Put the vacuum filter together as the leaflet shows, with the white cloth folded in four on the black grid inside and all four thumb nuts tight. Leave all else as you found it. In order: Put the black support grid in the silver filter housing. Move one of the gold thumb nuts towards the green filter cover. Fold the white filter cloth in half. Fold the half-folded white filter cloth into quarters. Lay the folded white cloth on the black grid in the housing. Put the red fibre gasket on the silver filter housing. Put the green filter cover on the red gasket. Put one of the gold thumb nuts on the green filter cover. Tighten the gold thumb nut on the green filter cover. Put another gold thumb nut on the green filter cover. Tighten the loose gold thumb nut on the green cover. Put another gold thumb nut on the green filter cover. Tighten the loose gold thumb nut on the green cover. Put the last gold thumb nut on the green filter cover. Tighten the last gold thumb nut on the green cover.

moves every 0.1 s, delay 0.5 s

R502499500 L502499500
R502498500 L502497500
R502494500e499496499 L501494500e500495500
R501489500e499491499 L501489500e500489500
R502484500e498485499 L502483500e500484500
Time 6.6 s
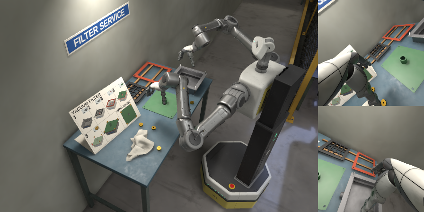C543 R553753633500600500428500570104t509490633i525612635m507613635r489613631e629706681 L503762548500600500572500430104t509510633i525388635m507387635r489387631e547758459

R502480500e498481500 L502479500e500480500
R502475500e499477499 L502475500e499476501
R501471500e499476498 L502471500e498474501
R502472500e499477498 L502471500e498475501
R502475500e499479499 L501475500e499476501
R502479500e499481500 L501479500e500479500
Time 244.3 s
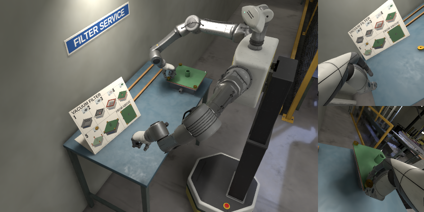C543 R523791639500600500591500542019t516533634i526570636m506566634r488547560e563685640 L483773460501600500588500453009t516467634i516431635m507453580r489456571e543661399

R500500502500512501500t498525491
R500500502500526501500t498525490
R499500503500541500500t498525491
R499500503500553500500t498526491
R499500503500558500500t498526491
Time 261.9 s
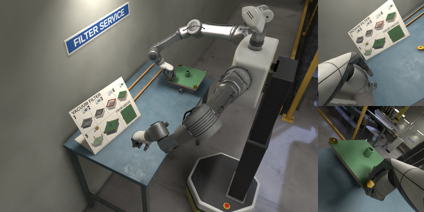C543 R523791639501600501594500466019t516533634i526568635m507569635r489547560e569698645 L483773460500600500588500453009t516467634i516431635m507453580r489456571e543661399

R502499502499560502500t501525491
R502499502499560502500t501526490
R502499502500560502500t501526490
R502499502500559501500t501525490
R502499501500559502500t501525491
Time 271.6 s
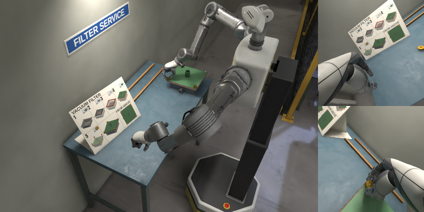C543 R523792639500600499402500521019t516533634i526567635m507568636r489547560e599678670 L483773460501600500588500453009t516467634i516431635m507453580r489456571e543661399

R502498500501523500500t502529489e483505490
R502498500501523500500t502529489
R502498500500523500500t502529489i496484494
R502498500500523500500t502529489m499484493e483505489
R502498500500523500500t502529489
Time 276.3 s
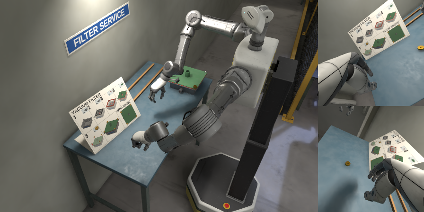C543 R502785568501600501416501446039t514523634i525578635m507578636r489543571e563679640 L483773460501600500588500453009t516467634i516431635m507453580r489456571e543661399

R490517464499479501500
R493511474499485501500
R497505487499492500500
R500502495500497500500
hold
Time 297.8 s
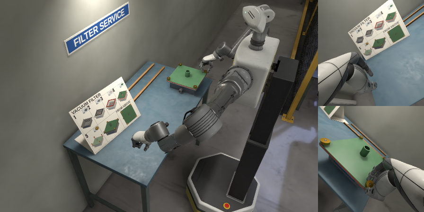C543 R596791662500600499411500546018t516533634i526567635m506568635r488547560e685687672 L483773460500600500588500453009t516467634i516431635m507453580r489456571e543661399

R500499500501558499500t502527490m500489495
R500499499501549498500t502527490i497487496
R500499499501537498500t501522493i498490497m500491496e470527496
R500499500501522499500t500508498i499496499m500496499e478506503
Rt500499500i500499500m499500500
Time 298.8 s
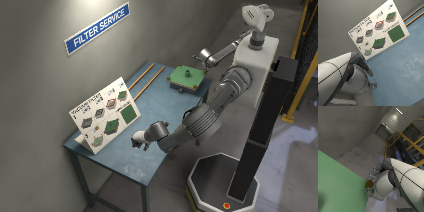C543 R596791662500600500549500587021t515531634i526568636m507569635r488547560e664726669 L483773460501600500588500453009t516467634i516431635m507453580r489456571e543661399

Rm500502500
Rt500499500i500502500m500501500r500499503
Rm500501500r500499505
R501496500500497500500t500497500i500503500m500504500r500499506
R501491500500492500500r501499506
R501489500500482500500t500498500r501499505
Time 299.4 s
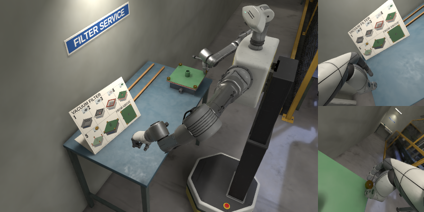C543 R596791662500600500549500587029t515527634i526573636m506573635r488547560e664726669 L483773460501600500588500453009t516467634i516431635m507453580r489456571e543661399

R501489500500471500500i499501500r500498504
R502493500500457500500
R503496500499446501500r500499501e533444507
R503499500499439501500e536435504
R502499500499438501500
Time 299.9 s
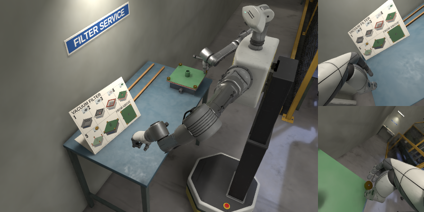C543 R595788662500600500538500593035t514525634i526576636m506576635r489545569e666722671 L483773460501600500588500453009t516467634i516431635m507453580r489456571e543661399

R502499500499437501500
R502499500499437501500
R503499500499437501500
R503499500498438501500
R503499501498438501500
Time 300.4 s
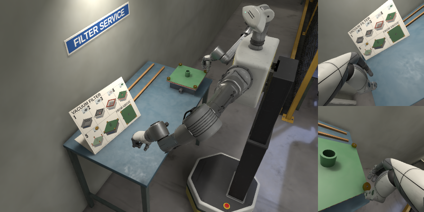C543 R596787662501600501450500586035t514525634i525576636m506577635r489543571e680697673 L483773460500600500588500453009t516467634i516431635m507453580r489456571e542661399

R501499501498438501500
R500498502499438501500e476505510
R500499502499438500500
R502501501499438498500
R501499501499438498500
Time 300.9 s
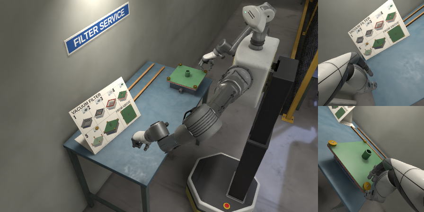C543 R596787662501600501400501494035t514525634i525576636m506577635r489543571e684678672 L483773460500600500588500453009t516467634i516431635m507453580r489456571e542661399

R500499501500438498500
R500499501500438498500
R499499500500438498500
R499499499500438498500
R499499499501438498500e453508503
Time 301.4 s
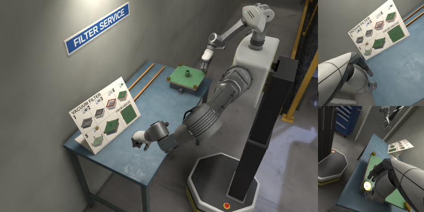C543 R596787662499600500460500408035t514525634i525576636m506577635r489543571e670685677 L483773460500600500588500453009t516467634i516431635m507453580r489456571e542661399

R499499499501437499500
R499500499501437499500
R500501499501439499500t500502500i500498500m500499500e465499499
R500504499501448499500t500504500
R500506499501459499500t501508498i500496499m500497499r500500498
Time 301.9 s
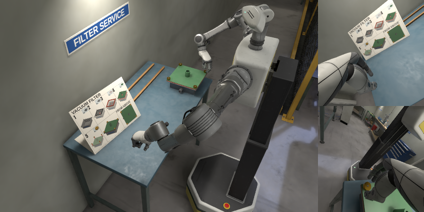C543 R596787663499600499554500416035t514525634i525576636m506577635r489543571e652692680 L483773460501600500588500453009t516467634i516431635m507453580r489456571e543661399

R500508499501472499500t500501500i500499500m501500500r500500501
R500509500501484499500t500499500i500499500m500499500r500500501
R500506500501493500500t500501501i500496501m500496501
Ri500495500m500493500
R501500500t501504500i500494500m500495500
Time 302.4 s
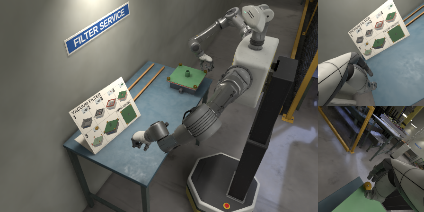C543 R596788662499600499600501501031t515527634i525574636m506576635r489543571e636691680 L483773460501600500588500453009t516467634i516431635m507453580r489456571e543661399

R501500499500500500500t501504500i500498500m500499500
Rt500503499i500497499m500497499
Rt501513496i499492497m500493497r500500497
Rt502519494i498488496m499489496
R501499500t501518494r500500497
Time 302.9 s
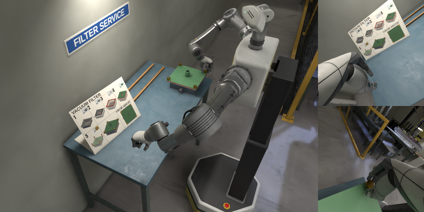C543 R595791662500600500598500522023t515531634i525570636m507571636r489543572e633693680 L483773460501600500588500453009t516467634i516431635m507453580r489456571e543661399

Rt501518495r500500497
Rt501518495r500500497
Rt501518495r500500497
Rt501518494r500501497
R501499500500501500500t501519494r500501497
R501499500500511500500t501519494r500501497
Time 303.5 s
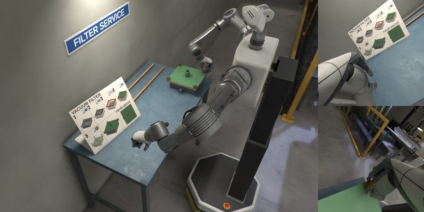C543 R595791662500600500598500522019t516533634i525568635m506569635r489543568e633693680 L483773460501600500588500453009t516467634i516431635m507453580r489456571e543661399

R501499500500525500500t501519493
R501499500500540500500t501519494r500501498
R501499500500551500500t501522492i498487496m500489495
R502499500500557501500t501524491i498486495m500488495r500502499
R502499501500559501500t502527489i498484494m500487494e527500501
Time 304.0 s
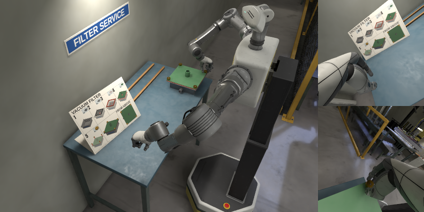C543 R595791662500600500598500520019t516533634i525568635m506569635r489544563e633693680 L483773460501600500588500453009t516467634i516431635m507453580r489456571e543661399

R502499501500559501500t502527490
R502499500500558501500t501527490i497485495
R502499500500558501500t501527490
R502499500500559502500t501527490
R502499500500559502500t501527490
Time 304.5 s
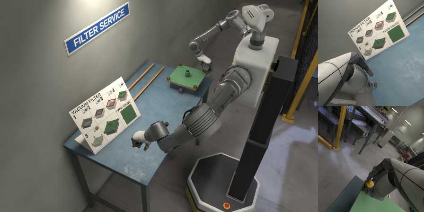C543 R595791662501600500588500452019t516533634i526568635m506569635r489546561e640696680 L483773460501600500588500453009t516467634i516431635m507453580r489456571e543661399

R502499500500559502500t501527490
R501499500500558502500t501527490
R501499500500559501500t501527490
R501499500500559501500t501527490
R501499500501558502500t501527490
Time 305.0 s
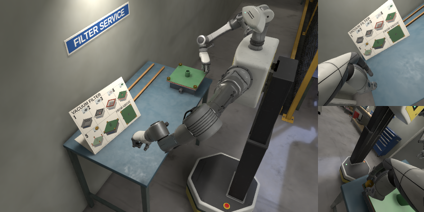C543 R596791663501600500492501400018t516534634i526568635m506568635r489547560e663691679 L483773460501600500588500453009t516467634i516431635m507453580r489456571e543661399

R501499500501558501500t501527490
R501499500501559501500t501527489m500488495
R500499500501559501500t501527489i498484494
R500499500502558500500t501527489e500525500
R500499500501558500500t501527489i497485495
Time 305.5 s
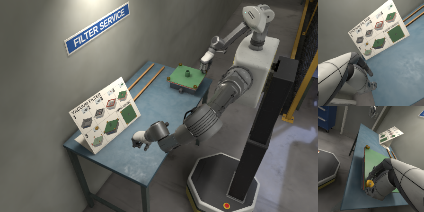C543 R596791662501600499410501456018t516534634i526568635m506568635r489547560e680682674 L483773460500600500588500453009t516467634i516431635m507453580r489456571e543661399

R500498500501558500500t501527489
R500498500501558500500t501528489
R500499500502558499500t501528489e470561499
R500499500501558498500t501528490
R500498500501557498500t501528490
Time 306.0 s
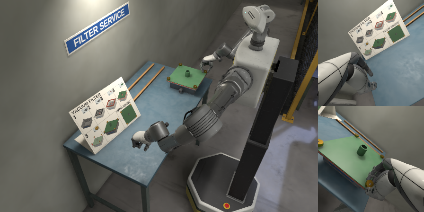C543 R596791662500600499417501555018t516533634i527567635m507568635r489547560e684691672 L483773460500600500588500453009t516467634i516431635m507453580r489456571e543661399

R500498500501549498500t501528489
R500499500501538499500t501523492i498488496m500491497e470526496
R501498500501522499500t500509498i499496499m500497499
R501498500t500499500i500501500m500501500e488499503
hold
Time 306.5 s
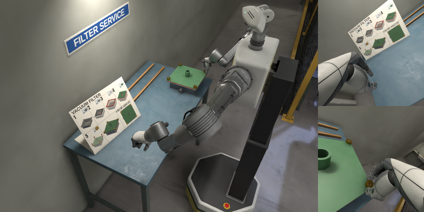C543 R596791662499600499505501600019t516533634i526567635m507568635r489547560e672720670 L483773460501600500588500453009t516467634i516431635m507453580r489456571e543661399

Ri500501500
Rt500500499m500501500
Rt500498500i500502500m500503500
Rt500497500i500503500m500503500
Rt500498500
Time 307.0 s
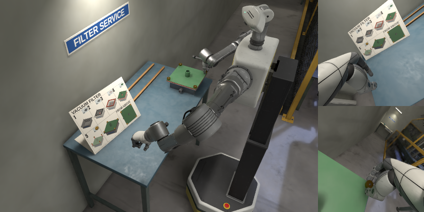C543 R596791662500600500550500587021t515531634i526568636m507569635r489547560e664726669 L483773460501600500588500453009t516467634i516431635m507453580r489456571e543661399

R501496500500497500500t499496500i500505500m500504500r500498504
R501491500500492500500m500504500r500497507
R501489500500482501500r500497507
R501489500500471501500r500499506
R502493500500457500500m500501500r500500504
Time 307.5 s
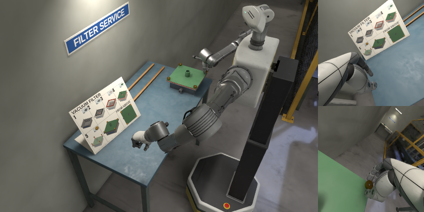C543 R596791662500600500549500587028t515528634i526572636m507572635r489547560e664726669 L483773460501600500588500453009t516467634i516431635m507453580r489456571e543661399

R502496500500446500500e532447507
R503499500500439501500e535436504
R502499499499438501500
R502499499499437501500
R502499500499437501500
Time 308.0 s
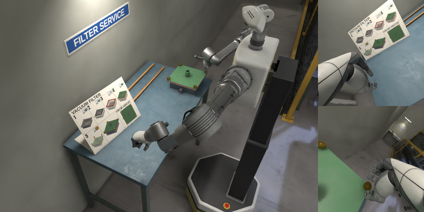C543 R595788662500600500527500596035t514525634i526576636m507576635r489543569e668719671 L483773460501600500588500453009t516467634i516431635m507453580r489456571e543661399

R503499500499437501500
R503499501498437501500
R503499501498438500500
R502499501498438500500
R499498501498438500500e477507510
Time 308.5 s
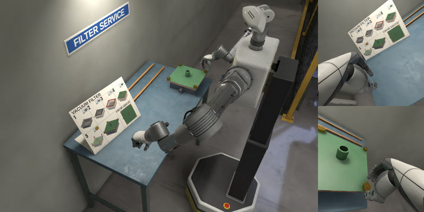C543 R595787662501600501432500573036t514524634i526576636m507577635r489544571e682691673 L483773460500600500588500453009t516467634i516431635m507453580r489456571e543661399

R500499501499438500500
R503501502499438499500
R501499501499437499500e459524513
R500499501500437498500
R499499500500438498500
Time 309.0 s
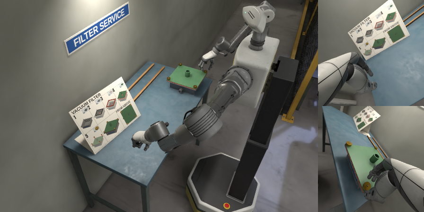C543 R596787662500600501404500472036t514524634i526576636m507577635r489544571e681677673 L483773460500600500588500453009t516467634i516431635m507453580r489456571e543661399

R499499500500438498500
R500499499500438498500
R500499499501438498500e453508503
R500499499501438499500
R499500499501438499500
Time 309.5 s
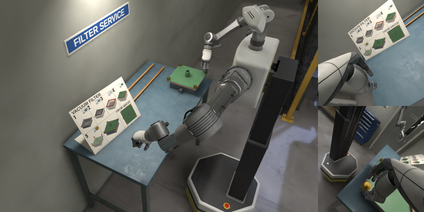C543 R596787663498600500481500402036t514524634i526576636m507577635r489544571e666687678 L483773460500600500588500453009t516467634i516431635m507453580r489456571e543661399

R499502499501439499500t500501500i500498500m500499500
R499504499502447499500t500502500e473498499
R500506499502459499500t500508499i499496499m500497499r500500499e479497499
R501508499501473499500t500501500i499500500m500499500r500500501
R501509500501484499500t500503500i500497500m500498500r500499500
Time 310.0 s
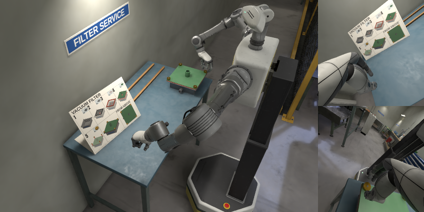C543 R596787662498600499578501438036t514524634i526576636m507577635r489544571e645692681 L483773460500600500588500453009t516467634i516431635m507453580r489456571e543661399

R501506500500492499500t500498501i500500501m500501501r500500501
Rt500502501i500496500m500497501
Rt501504500i500494500m500496500
Rt501505500i500494500m500494500
Rt501505500i500499500m500494500
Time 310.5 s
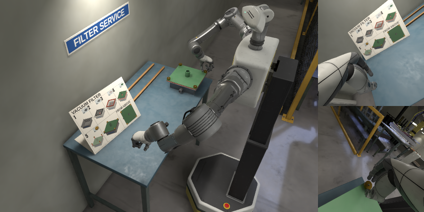C543 R596790662500600500598500518029t515529634i525573635m507575635r489544571e633692680 L483773460501600500588500453009t516467634i516431635m507453580r489456571e543661399

Rt500500499i500500499m500495500
Rt501511497i499491498m500496498r500500499
Rt502520493i498486496m499492495r500500497
Rt502522493i498486496m499491495r500500497
Rt502521493r500500497
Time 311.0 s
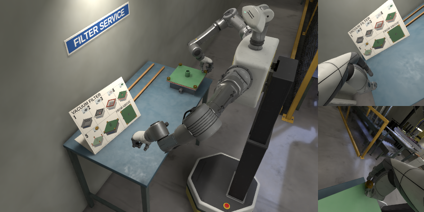C543 R596791662501600500598500522023t515531635i526570636m507569636r489544572e633692680 L483773460500600500588500453009t516467634i516431635m507453580r489456571e543661399

Rt502521494r500500497
Rt502521494r500500497
Rt502521494r500500497
Rt502521494r500501497
R500499500500501501500t502521493r500501497
R500499500500511501500t502521493r500501497
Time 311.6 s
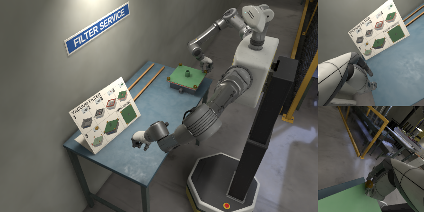C543 R596791662501600500598499522020t516532634i526568636m506568635r489544567e633693680 L483773460501600500588500453009t516467634i516431635m507453580r489456571e543661399

R500499501500524500500t502522492i497486495m500491496
R501499501500540500500t502524491i497484495m500489496r500501498
R501499501500551500500t502527490i497483494m500488495
R501499501500556500500t502528490i497482494m500487495r500501499
R501499501500558501500t502528490
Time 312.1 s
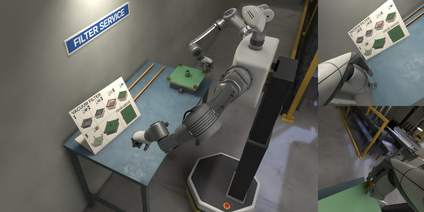C543 R595791662500600500598500520020t516533634i526568636m506569635r489545563e633692680 L483773460501600500588500453009t516467634i516431635m507453580r489456571e543661399

R502499501500558501500t502528489
R502499501499558501500t502527489
R502499501499558501500t502528489
R502499500500558501500t502527489e543486496
R502499500500558501500t502527489
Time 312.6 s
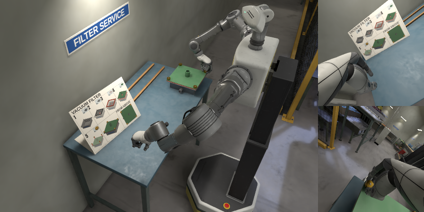C543 R595791662501600500584499445019t516534634i526568636m507569635r489546560e639695680 L483773460501600500588500453009t516467634i516431635m507453580r489456571e543661399

R502499500500559502500t502527489
R502499500500559502500t502528489
R502499500500558501500t502528489
R501499500500558501500t502528489
R501499500501558501500t502528489
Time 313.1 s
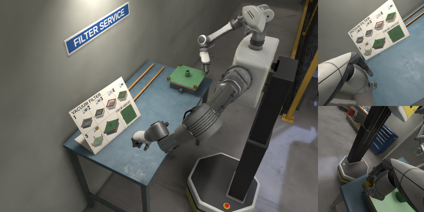C543 R596791662501600500487500401019t516533634i526568636m507569635r489546560e662691679 L483773460501600500588500453009t516467634i516431635m507453580r489456571e543661399

R501499500501558501500t502528489
R501499500501558501500t502528489
R501499500501558500500t502528489
R501499500501557500500t502528490
R501499500501549500500t502528489e497524501
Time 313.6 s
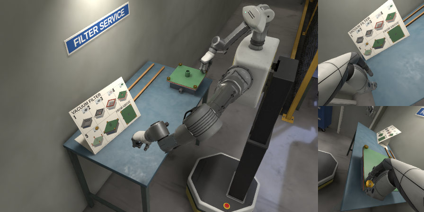C543 R596791662501600499413500451018t516533634i526568636m507568635r489546560e677684675 L483773460501600500588500453009t516467634i516431635m507453580r489456571e543661399

R501499499501539500500t502529489
R501499500501531500500t502529489
R502499500501526500500t502529489i497484494
R502499500501523500500t502529489
R501499500500523499500t502529489
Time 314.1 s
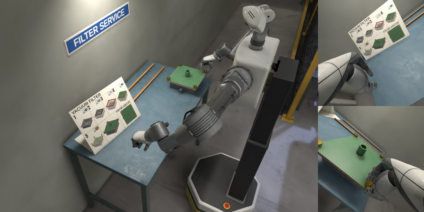C543 R596791662500600499415501553018t516533634i526567636m507568635r489546560e685689672 L483773460501600500588500453009t516467634i516431635m507453580r489456571e543661399

R501499500500523499500t502529489e488522501
R501499500501523500500t502529489
R501499500501523500500t502529489
R501498500500523499500t502529489
R501499500500523499500t502529489
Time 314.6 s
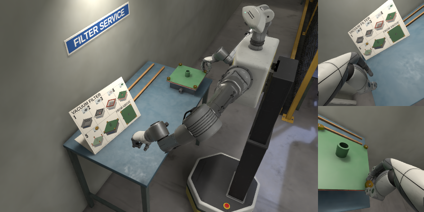C543 R596791662500600499449500586018t516533634i527567636m507568635r489546560e682701672 L483773460501600500588500453009t516467634i516431635m507453580r489456571e543661399

R501499500500523500500t502529489e484523498
R501499500500523500500t502529489
R501499500500524499500t502529489
R501499500500524499500t502529489
R501499500501522499500t502529489
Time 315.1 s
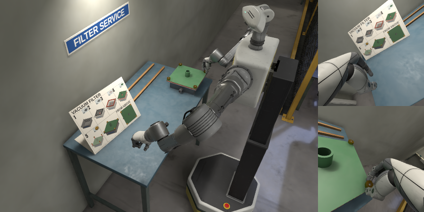C543 R596791662500600500488500599018t516533634i527566636m507568635r489546560e676713671 L483773460501600500588500453009t516467634i516431635m507453580r489456571e542661399

R501499500501515500500t503529489e489512497
R502499500t503529489
R502499500500502500500t503529489
Rt503529489
R501499500500500500500t503529489
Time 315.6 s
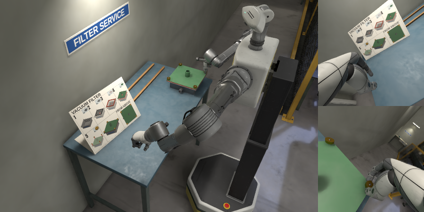C543 R596791662500600500528500596018t516533634i527566636m507568635r489546560e669724669 L483773460501600500588500453009t516467634i516431635m507453580r489456571e543661399

Rt503529489
Rt503529489m499487494
Rt503529489
Rt502526491i496486495m499488495
R502499500t501512497i498494498m500495498
Rt500499500i501500500m500500501
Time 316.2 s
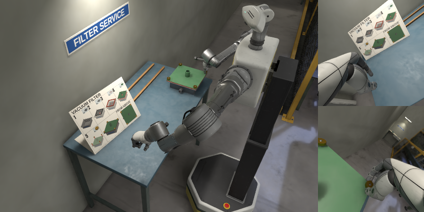C543 R595791662500600500533500594018t516533634i527566636m507569635r489546560e668725669 L483773460501600500588500453009t516467634i516431635m507453580r489456571e542661399

R502496500500498500500i500501500m500501500
R502492499500494500500
R501489500500486500500t500500499i499501499m500501499
R501490500500479500500
R502496500500475500500t499496500i500505500m500504500r500499502
R502503500499473500500i499507500m500505500r500499505
R502508500499478500500m500503500r500499506
R502509500500484501500t500500501i499499500m499499500r500498509e509487501
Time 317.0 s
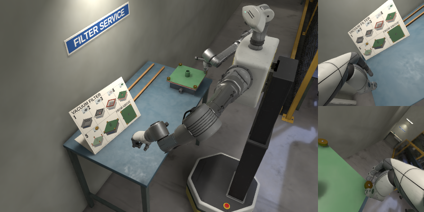C543 R596789662500600500527500596022t515531634i527568636m507570635r489546560e669721670 L483773460501600500588500453009t516467634i516431635m507453580r489456571e542661399

R501507500500491501500t501504500i499496500m499495500
R501503500t501505500
Rt501505500i500496500m500495500
Rt500499500i500496500m500496500
Ri500501500m500498500
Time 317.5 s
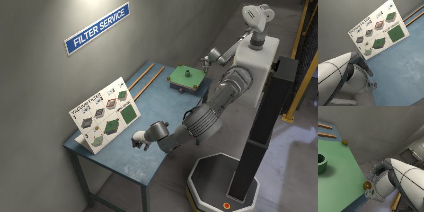C543 R596790662501600500487500599031t515527634i526574635m507575635r489545566e676712671 L483773460501600500588500453009t516467634i516431635m507453580r489456571e542661399

Rt501509498i499497499m500497499r500500499
Rt502521494i499491497m500492496r500500497
Rt502525492i498488496m500489495
R501499500500506501500t502520494i499490497m500491496r500500497
R500499500500514501500t501520494m499491496r500500497
R500499500500520500500t502521493i498490497r500500497
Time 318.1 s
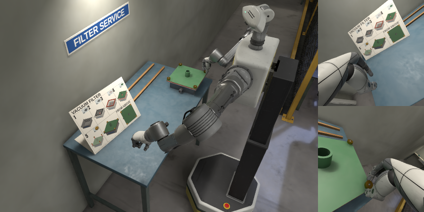C543 R596791662500600500481500598024t515529634i526570635m507569636r489543571e677711671 L483773460501600500588500453009t516467634i516431635m507453580r489456571e542661399

R500499500500522500500t502524492i498488497m499489496r500500497
R499499500500522500500t502527490i497487496r500501497
R499499500500522499500t503529489i497486495m500489495r500501497e484520497
R500499500500516499500t503529489r500501497
Rt502528489m500487494r500501498
